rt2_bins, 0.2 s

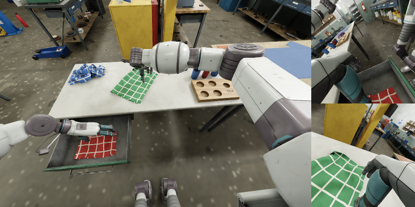R 793 7 900, 0 0 -100, 89 -45 0, 80, tips 21 8 153, 30 108 155, 6 108 155. L 376 294 844, 1 -5 -100, -17 98 -5, 119, tips 21 14 152, 29 -130 153, 6 -130 154. Base. Camera 179 -6 1444, 55 -5 -84, -9 -100 0

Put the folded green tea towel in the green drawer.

0 128 128 127 128 128 128 83 128 128 128 128 128 128 128 128 128 143 125 142 128 128 139 31 128 121 129 128 135 129 128 134 128 128 128 128
